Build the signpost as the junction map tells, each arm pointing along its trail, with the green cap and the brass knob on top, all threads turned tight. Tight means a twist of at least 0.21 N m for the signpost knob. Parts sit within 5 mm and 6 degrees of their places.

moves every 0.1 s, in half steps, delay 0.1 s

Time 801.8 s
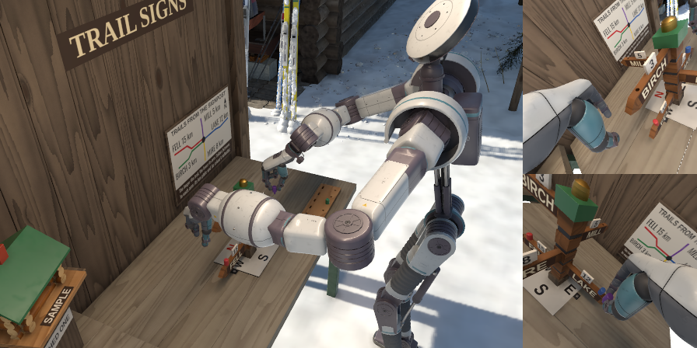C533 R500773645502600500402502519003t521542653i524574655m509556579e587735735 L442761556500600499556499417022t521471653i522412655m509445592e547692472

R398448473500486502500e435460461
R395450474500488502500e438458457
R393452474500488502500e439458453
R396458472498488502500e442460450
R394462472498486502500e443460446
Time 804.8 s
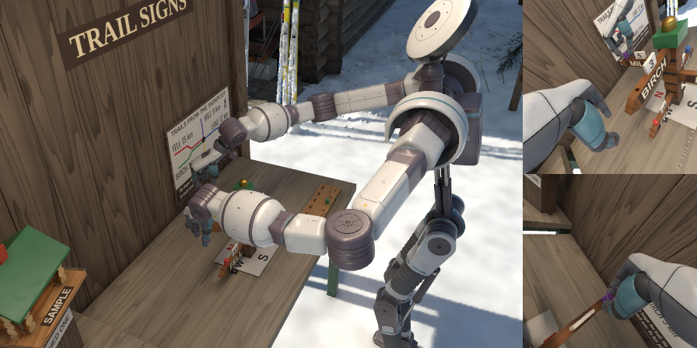C533 R438763629499600500400499492003t522541653i524574655m509556579e556716702 L442761556500600499556499417022t521471653i522412655m509445592e547692471

R500512500
R500510500
R500508500
hold
hold
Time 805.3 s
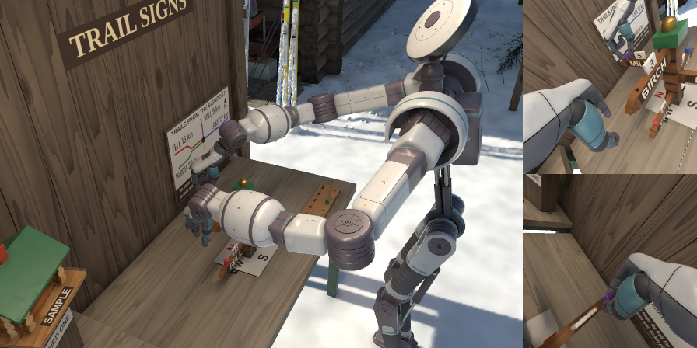C533 R438765629499600500400499492003t522541653i524574655m509556579e557717702 L442761556500600499556499417022t521471653i522412655m509445592e547692471

R498504500t501510497i501491497
R498502500t500503499i500497499
Rt500499500i500501500
L498496500
Ri500501500 L500480502
Rt501500500i500501500 L502458502
R498500500t500498500i499503500 L505430505
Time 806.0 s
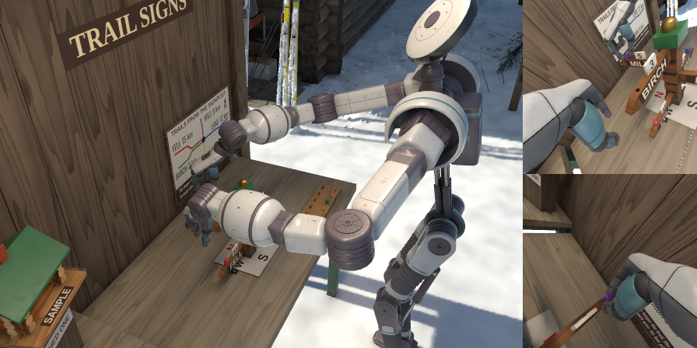C533 R438765629499600500400499492006t522539653i524575655m509556579e556717702 L442758557500600499556499417022t521471653i522412655m509445592e547691471

R498498500t500493500i499507500m500499503 L508412510
R500490500t500489499i499510500m500499504 L518400520
R500480500t500491499i499508500m500499509 L528398529
R500462500t500496500m500500505e496478507 L540404542
R503450503m500500504e495474513 L550414552502500498500
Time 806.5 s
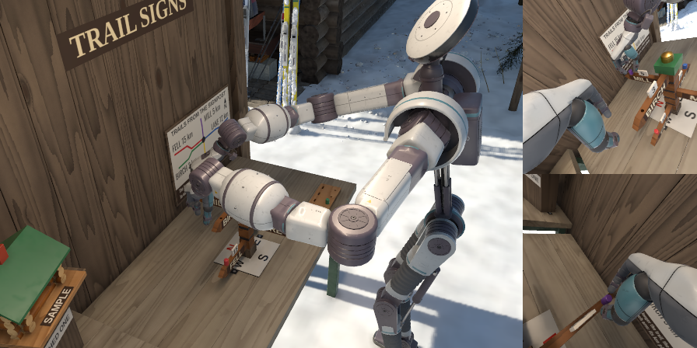C533 R438762629499600500400499492021t522529653i523585655m509555585e556715702 L446735561499600498556499417022t521471653i522412655m509446592e548686470

R516452520t500501500m500500503e505480532 L562432563
R534470541t500501500e521496552 L568448569
R553480565m500500503e538504576 L574464578
R566484581m500500503e551508592 L577478583
R572490590e560510598 L579494584
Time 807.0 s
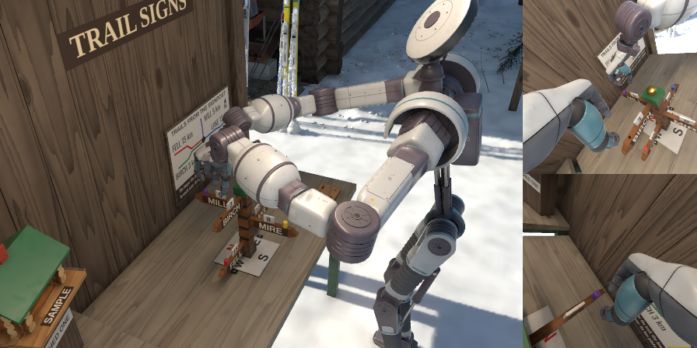C533 R446753638498600501400498493020t522529653i523586655m509555590e562713717 L463721578499600499556500417022t521471653i522412655m509445592e546685471

R574494589m500500502e565510595 L579504584
R574494589m500500502e567508591 L578512579
R574496589e571506586 L578520579
R574500591e576506583 L578528579
R574500591e579502577 L578530581
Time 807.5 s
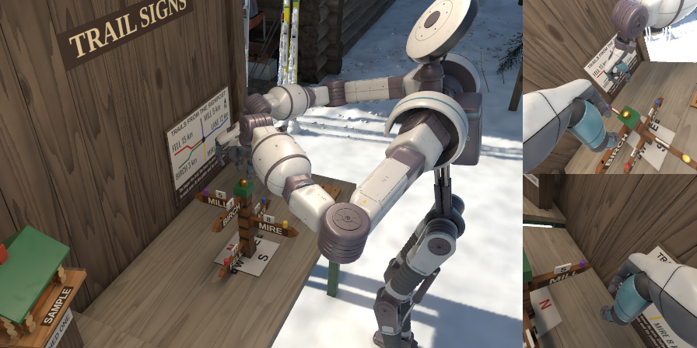C533 R466751664498600500400498492020t522529653i523586655m509554593e580716741 L485724601500600499556500417022t521471653i522412655m509445592e541692476

R574502591e582500574 L576536579
R572500590e584498570 L575540577
R574504589e587496567 L575544577
R574506589 L573546574
R574504591 L573548574
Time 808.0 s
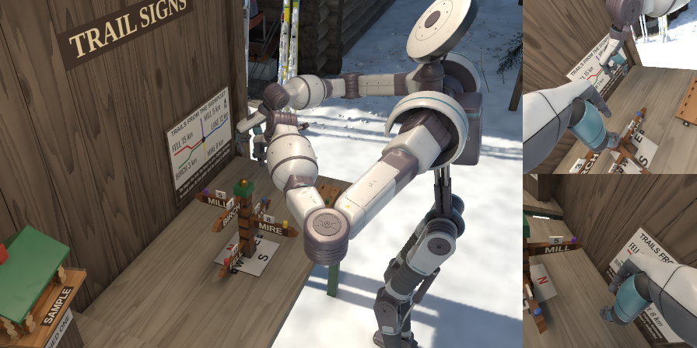C533 R485752686498600500400498492020t522529653i523586655m509554593e602716759 L504734621500600499556500417022t521471653i522412655m509445592e531705488

R572502590 L571552574e464560570
R574506589 L571554574
R574508589e598480547 L570556571
R572506590498500498500 L570558569
R572508588 L570560569
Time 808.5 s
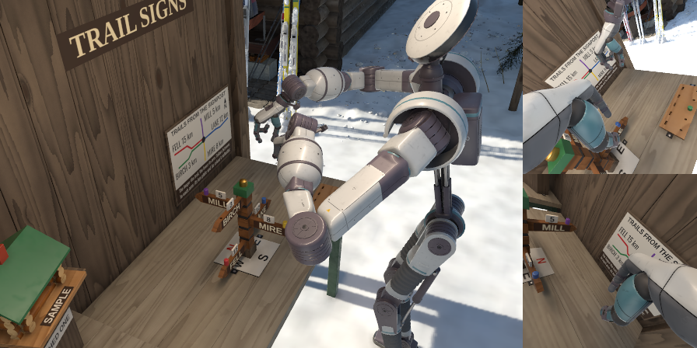C533 R502753707498600500400498492020t522529653i523586655m509554593e628712772 L520746638500600499556500417022t521471653i522412655m509445592e523722507

R574512589 L568564569
R572510588500500498500 L566564568
R572512590e601468523 L565566566
R571516586 L565570564
R568520581 L564572562
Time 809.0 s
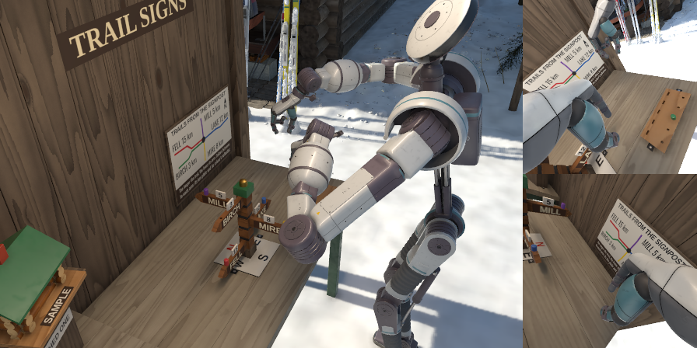C533 R522756733499600500400499492020t522529653i523586655m509554593e654706779 L539764657500600499556500417022t521471653i522412655m509445592e524742529

R562524571 L562574561e521564570
R546524558 L560576561e524558567
R530526540 L559580558
R514518520 L557584556
R505508505 L554586553
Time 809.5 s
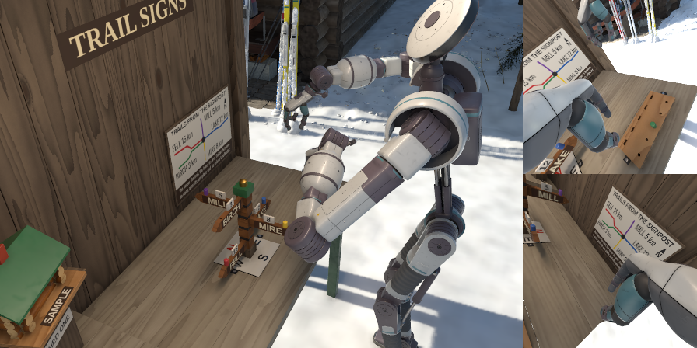C533 R532762746500600500400500492020t522529653i523586655m509554593e668702780 L554784673500600499556499417022t521471653i522412655m509445592e531758546

L549590548
L546592543e540542532
L536588533500500500500e534532522
L525580524e530526511
L513564513e525520499
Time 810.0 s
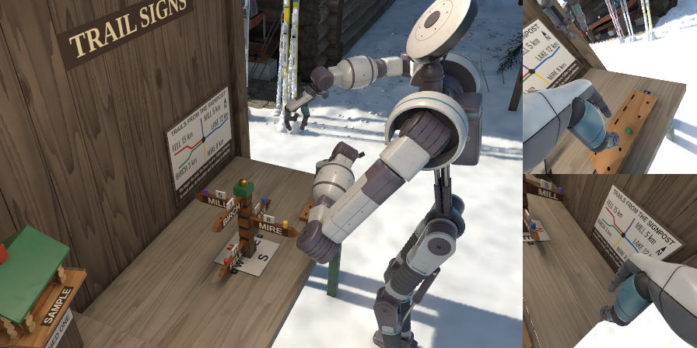C533 R532762746500600500400500492020t522529653i523586655m509554593e668702780 L564805683500600499556499417022t521471653i522412655m509445592e541768554

L507548506e515512495
L500524500e506504493
hold
L498500500
hold
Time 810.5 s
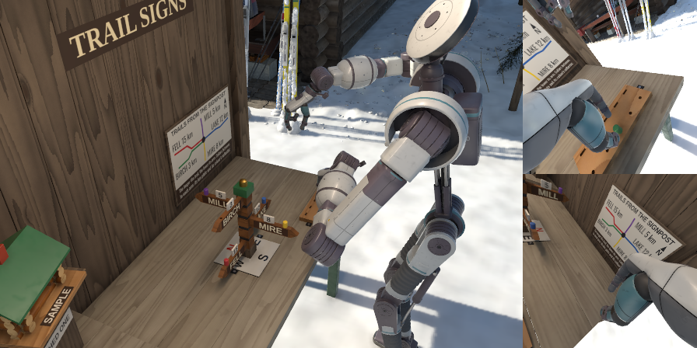C533 R532762745500600500400500492020t522529653i523586655m509554593e668702780 L565813684500600499556499417022t521471653i522412655m509445592e543770553

L500502500
L500508498
L500514498
L500522498502500500500
L500526498
L500526498
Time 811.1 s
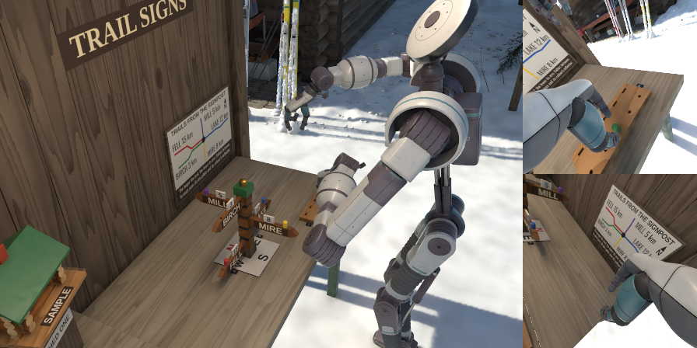C533 R532762746500600500400500492020t522529653i523586655m509554593e668702780 L565816684500600500556500417022t521471653i522412655m509445592e545771552

L500522500
L500518500
L500514500
hold
L500502500
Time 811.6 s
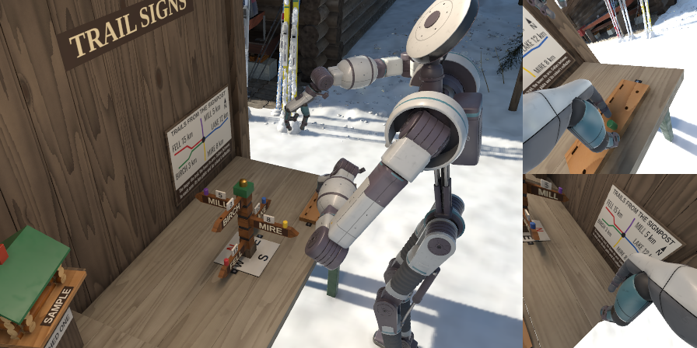C533 R532762746500600500400500492020t522529653i523586655m509554593e668702780 L565821684500600500556500417022t521471653i522412655m509445592e546772551

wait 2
Lt500497500i500503500
Lt500496500i500504500
Lt500496500i500504500
Lt500496500i501504500
Lt500497500i501504500
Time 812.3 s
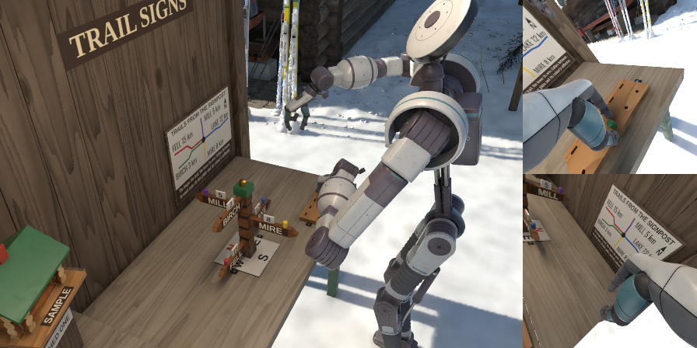C533 R532762745500600500400500492020t522529653i523586655m509554593e668702780 L565821684500600500556500417015t522466653i523417655m509445592e546772551

Lt500497500i501504500
Lt500497500i500504500
Lt500497500i500504500
Lt499496500i500504500
Li500504500
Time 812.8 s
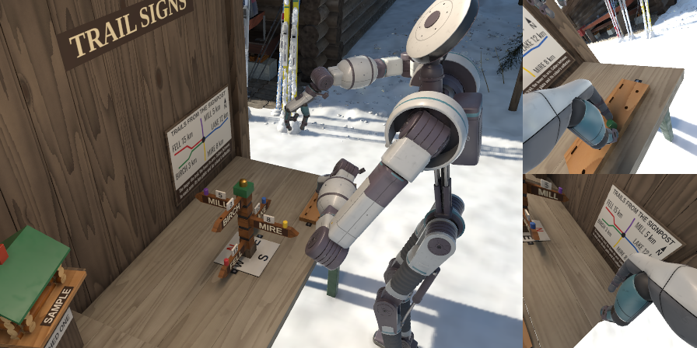C533 R532762745500600500400500492020t522529653i523586655m509554593e668702780 L565821684500600500556500417008t522462653i524423655m509445592e546772551

Lt500496500i501504500
Lt500496500i500505500
Lt501500500i500501500
Lt501495498i501506498m500500499
Lt501490497i502511496m500501496
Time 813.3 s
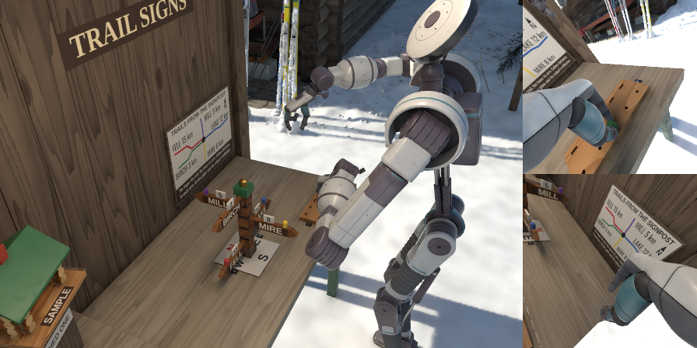C533 R532762745500600500400500492020t522529653i523586655m509554593e668702780 L565821684500600500556500417004t522460653i524426655m509445592e546772551

Lt501486496i502513495
L500498500i502512496m500500496
L500492500i502512496m500500496
L500480500m500500496
L500470500m500500496e488492508
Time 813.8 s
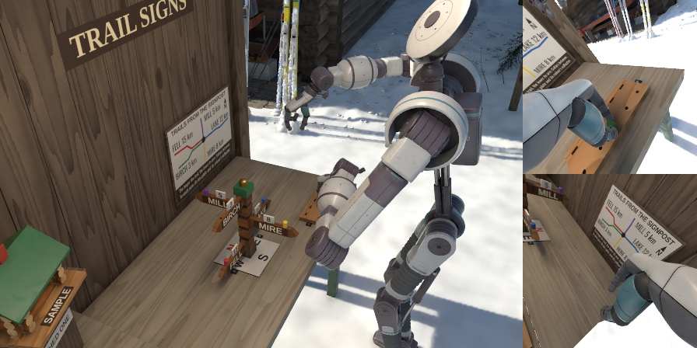C533 R532762745500600500400500492020t522529653i523586655m509554593e668702780 L565819684500600500556500417003t521459653i524427654m509446586e546772551

L495458495m500500496e481486502
L483450484
L468438470m500500496
L453428454
L443420444e455448447
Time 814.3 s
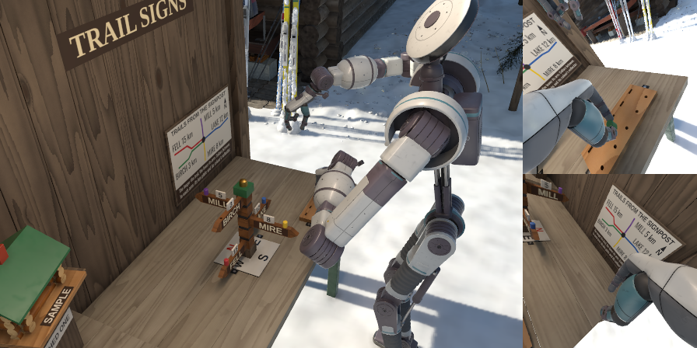C533 R532762746500600500400500492020t522529653i523586655m509554593e668702780 L560806678500600500556500417003t521459653i524427654m509446580e540766546

L438416441t503487496m500498498e454440442
L438420441e458438439
L438422439e463436436
L438422439e466432435
L436422438e470428434
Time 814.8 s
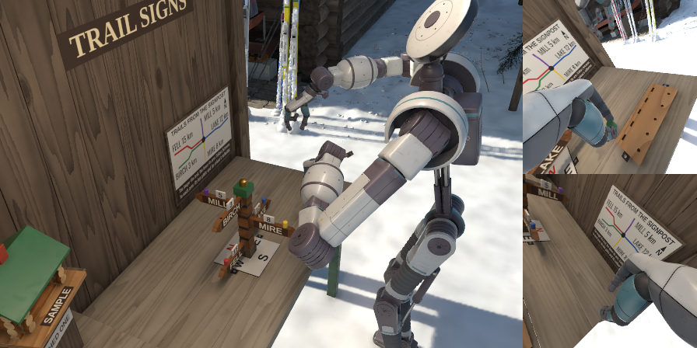C533 R532762746500600500400500492020t522529653i523586655m509554593e668702780 L543783661500600500556500417004t521459653i524427654m509444578e529750530

L434422438e475424431
L435426436e480424428
L435426434e486422427
L435428434e492420426
L433426435e498418426
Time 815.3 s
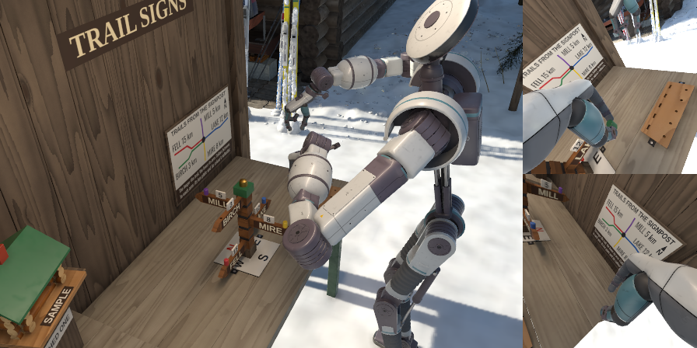C533 R532762745500600500400500492020t522529653i523586655m509554593e668702780 L528766646499600500556500417004t521459653i524427654m509444578e525730511

L433430434e506418428
L433432434e513418427
L431432433
L432432431
L430434431
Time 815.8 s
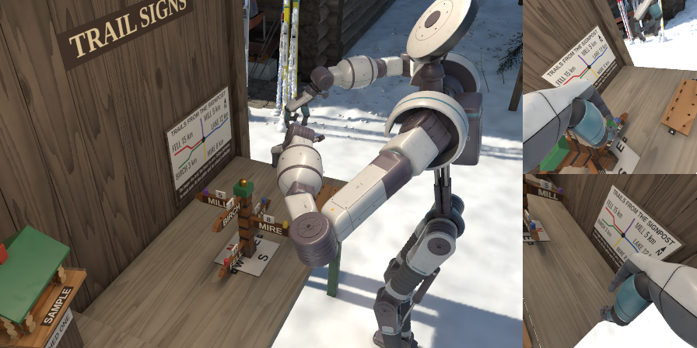C533 R532762745500600500400500492020t522529653i523586655m509554593e668702780 L511748628500600500556500417004t521459653i524427654m509444578e529709492

L430436431
L428438430500498500500
L429442426
L429444426
L427446426
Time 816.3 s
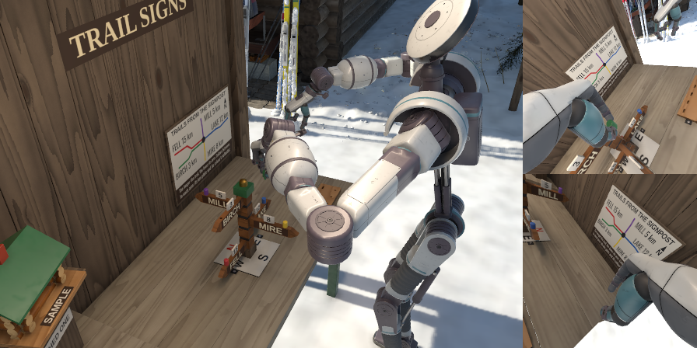C533 R532762745500600500400500492020t522529653i523586655m509554593e668702780 L491731608500600500557500418004t521459653i524427654m509444578e538694479

L425450425
L421458423
L420466420
L420478418
L420492418
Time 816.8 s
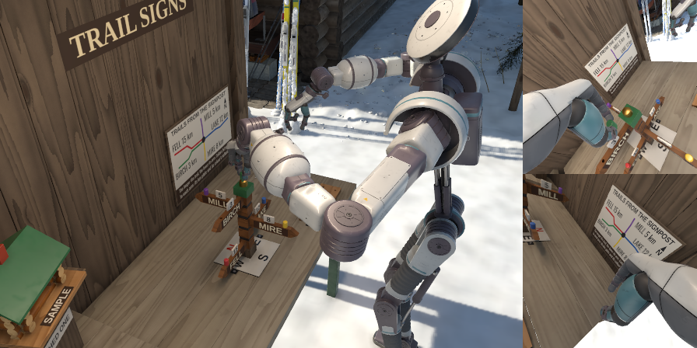C533 R532762746500600500400500492020t522529653i523586655m509554593e668702780 L473722590500600500557500418004t521459653i524427654m509444578e545685472

L425520423
L434552432
L450574450
L470582469
L485572484
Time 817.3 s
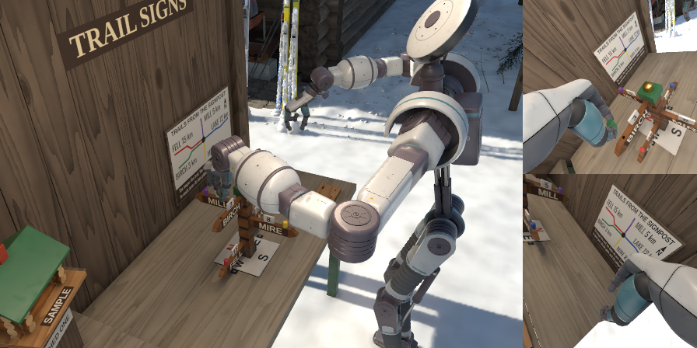C533 R532762745500600500400500492020t522529653i523586655m509554593e668702780 L458735575501600500557500418004t521459653i524427654m509444578e548685470

L495552495
L500532500
hold
hold
hold
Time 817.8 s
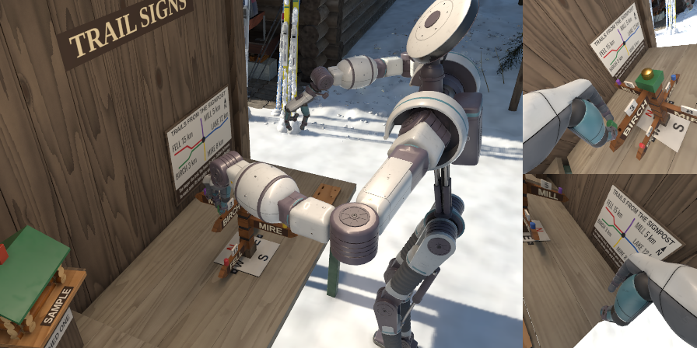C533 R532762745500600500400500492020t522529653i523586655m509554593e668702780 L458743574500600500557500418004t521459653i524427654m509444578e548686469

hold
L500502500
L502508500
L502512498500498498500
L502512498
L502510500
L502510500
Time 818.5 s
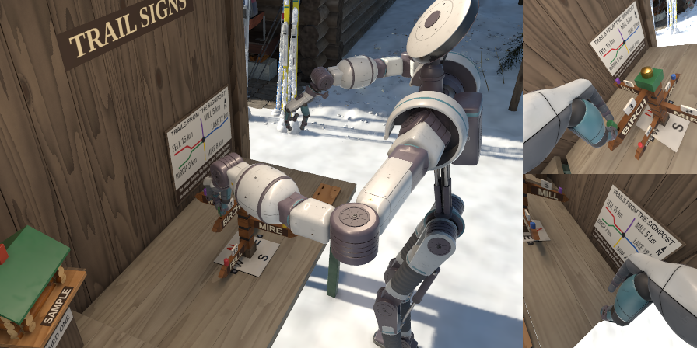C533 R532762745500600500400500492020t522529653i523586655m509554593e668702780 L458745574501600500558500418004t521459653i524427654m509444578e549686469

L500510502
L496510501
L496512501
L496512501t504487496
L500510502
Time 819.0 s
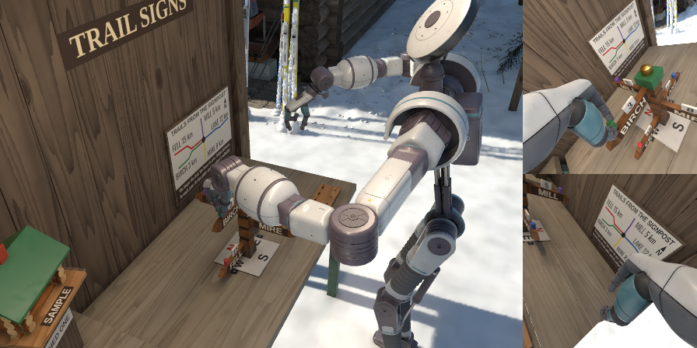C533 R532762745500600500400500492020t522529653i523586655m509554593e668702780 L458748574501600500558500418004t521459653i524427654m509444578e548687470

L500510500
L502512498
L500512500
L500512500e498496502
L500508500
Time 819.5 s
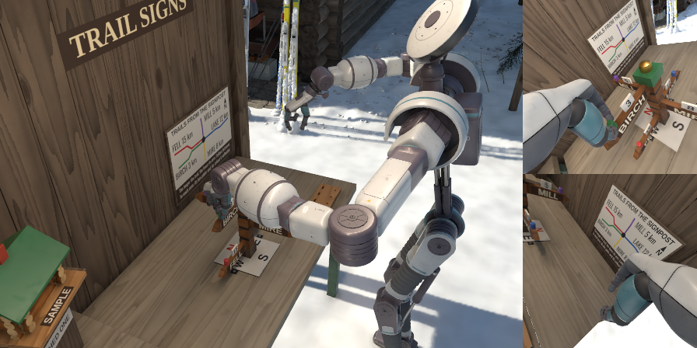C533 R532762745500600500400500492020t522529653i523586655m509554593e668702780 L458750574501600500558500418004t522459653i524427654m509444578e548687470

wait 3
Lt501491498i501508498
L500500500t500497499i500502499
Lt500501500i500499500
hold
Lt500501500
Lt500501500i500499500
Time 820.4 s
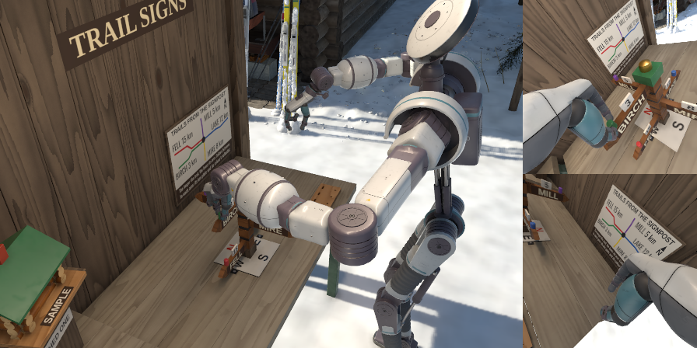C533 R532762745500600500400500492020t522529653i523586655m509554593e668702780 L458751574501600500558500418006t522461653i524425655m509444578e548687470

Lt500503500i499497500
L500500498t500508500i499491500m500500502
L500492498t500509500i499490500m500503506
L500480500t500506500m500502509
L500460500m500500507
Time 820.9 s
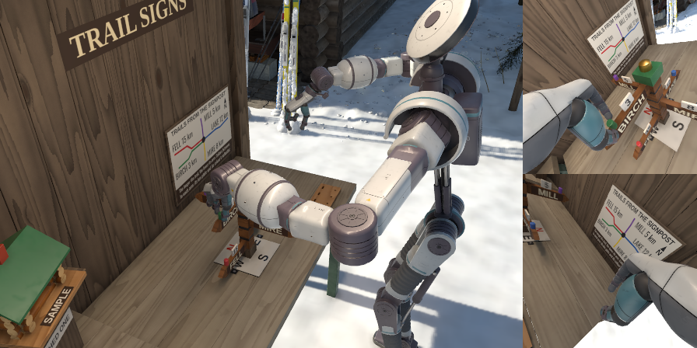C533 R532762745500600500400500492020t522529653i523586655m509554593e668702780 L458750574501600500558500418018t522469653i523416655m509446582e548686470

L498448500m500499508
L490442491m500500506
L482444480m500500503
L465438463m499500502
L452434448i499500500
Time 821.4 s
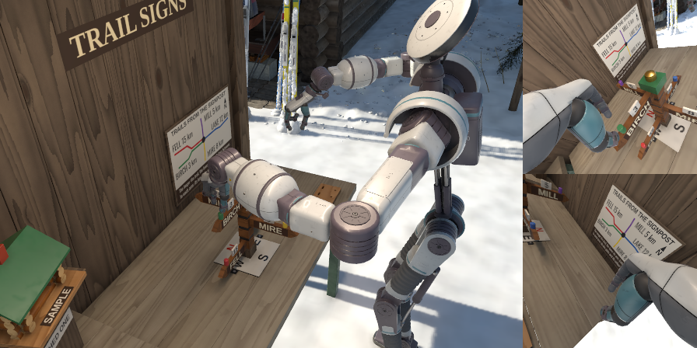C533 R532762746500600500400500492020t522529653i523586655m509554593e668702780 L454735570500600500558500418020t522470653i523414655m509445591e548684469

L447442443498500500500
L447454445498500502500t500500501m500500501
L457480455
L470500469
L485508484
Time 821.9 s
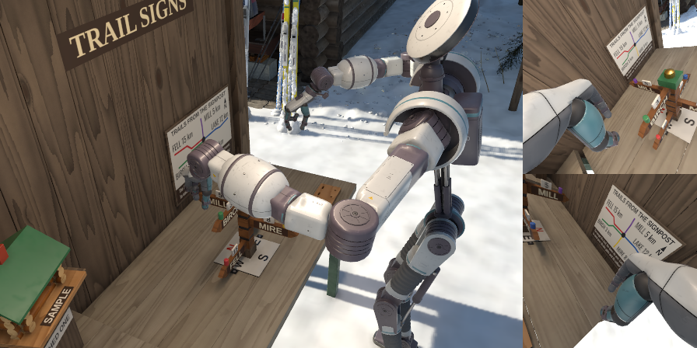C533 R532762745500600500400500492020t522529653i523586655m509554593e668702780 L443725558500600500557500418020t522470653i522413655m508446593e546684471

L495504495
hold
hold
hold
hold
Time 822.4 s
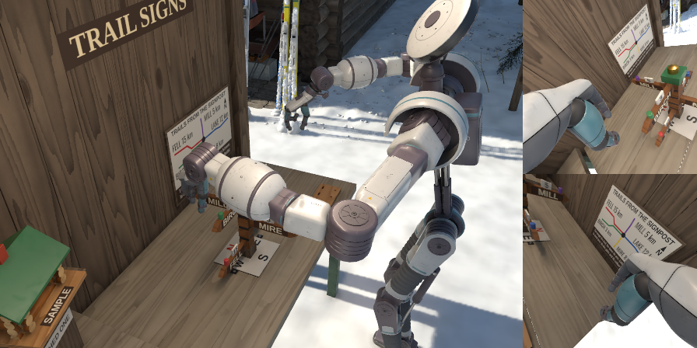C533 R532762746500600500400500492020t522529653i523586655m509554593e668702780 L442726557500600499557499418020t522470654i522413655m508446593e546684471

hold
hold
hold
hold
hold
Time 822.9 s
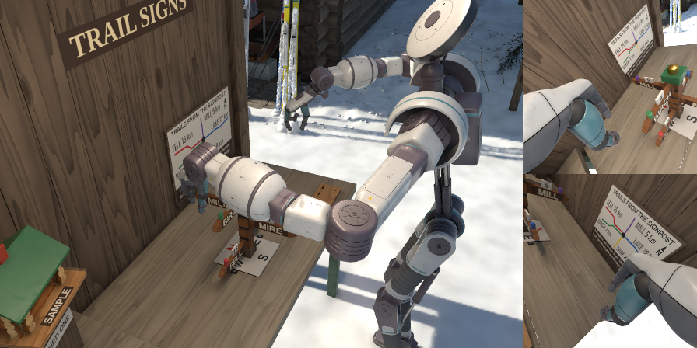C533 R532762745500600500400500492020t522529653i523586655m509554593e668702780 L442726557500600499557499418020t522470654i522413655m508446593e546684471

hold
hold
hold
hold
hold
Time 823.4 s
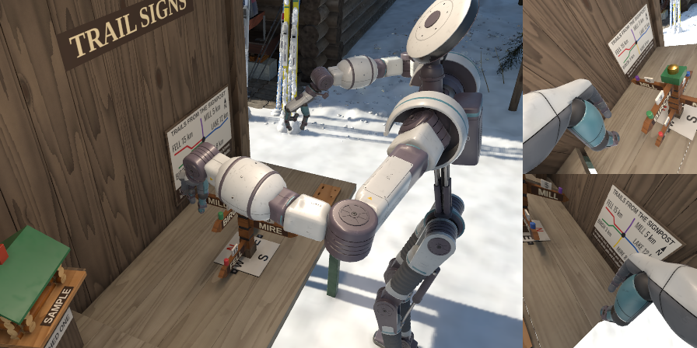C533 R532762745500600500400500492020t522529653i523586655m509554593e668702780 L442726557500600499557499418020t522470654i522413655m508446593e546684471

done
